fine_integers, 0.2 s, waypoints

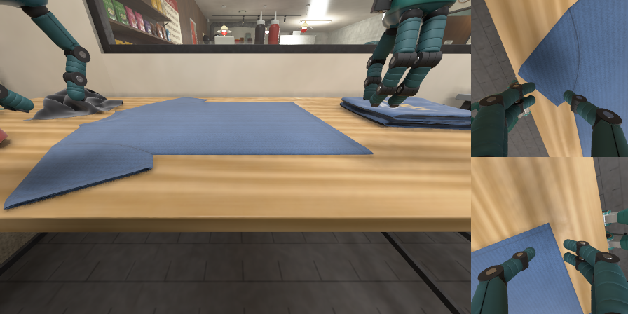R 460 -232 910, -2 0 -100, -95 31 1, 43, tips 0 -31 146, 12 29 146, -12 29 146. L 402 240 917, 0 0 -100, 95 -31 0, 43, tips 0 31 145, 12 -30 146, -12 -30 146. Base. Head 0 30. Camera 188 0 947, 87 0 -50, 0 -100 0
45957,-23168,90969,18423,-25298,-142,4303,0,-3078,14565,1152,2935,14628,-1152,2935,14627,40243,23951,91723,25403,18434,2,4305,0,3058,14516,1151,-2957,14632,-1152,-2957,14632,0,0,0,-17,5223

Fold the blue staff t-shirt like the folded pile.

46666,-23370,88669,19869,-24263,-51,4319,0,-3061,14532,1151,2972,14634,-1152,2972,14634,38744,24654,89123,24317,19844,5,4329,0,3075,14516,1152,-2954,14609,-1151,-2954,14609,-10,1,0,-32,5223
